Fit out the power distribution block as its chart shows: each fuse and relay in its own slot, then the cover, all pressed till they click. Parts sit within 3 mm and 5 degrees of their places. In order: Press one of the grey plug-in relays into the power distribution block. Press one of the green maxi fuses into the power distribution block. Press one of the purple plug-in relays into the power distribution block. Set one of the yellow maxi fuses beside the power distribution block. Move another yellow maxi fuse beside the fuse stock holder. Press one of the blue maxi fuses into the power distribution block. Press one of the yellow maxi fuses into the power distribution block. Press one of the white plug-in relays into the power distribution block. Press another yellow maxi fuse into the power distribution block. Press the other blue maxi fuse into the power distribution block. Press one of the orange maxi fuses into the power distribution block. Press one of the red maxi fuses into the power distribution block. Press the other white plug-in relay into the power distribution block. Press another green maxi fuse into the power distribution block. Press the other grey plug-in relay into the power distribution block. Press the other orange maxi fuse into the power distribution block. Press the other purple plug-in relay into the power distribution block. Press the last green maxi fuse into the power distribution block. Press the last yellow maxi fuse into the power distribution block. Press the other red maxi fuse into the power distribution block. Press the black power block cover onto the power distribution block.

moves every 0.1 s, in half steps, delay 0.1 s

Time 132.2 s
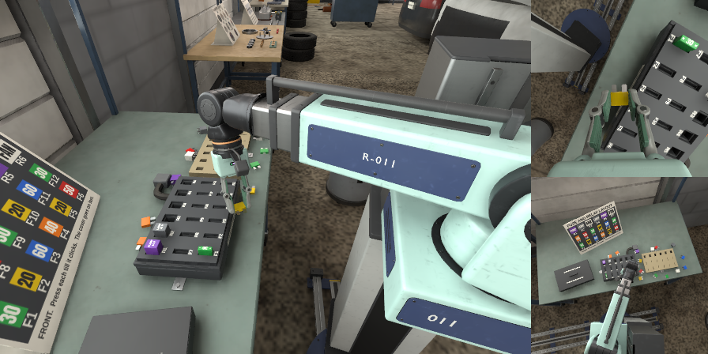C538 R476609363511596474407501463028e488553364

R320472473501548502500
R318486474501550504500
R318500474499550502500
R320514473497550503500
R325534476494548502500
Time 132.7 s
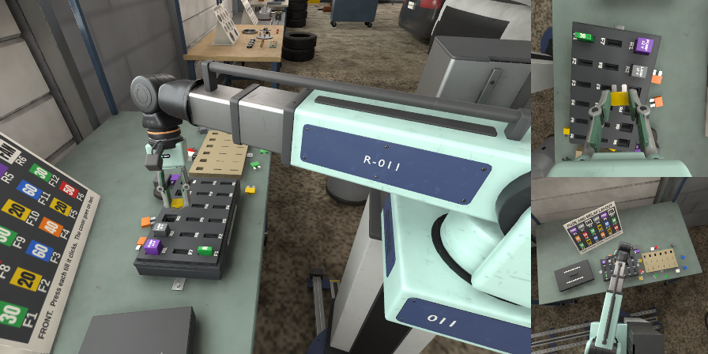C538 R440605358502596473400500496028e459550362

R338554477494544502500
R366576481494538502500
R400592484496528501500
R438596492498518501500
R465588495499510502500
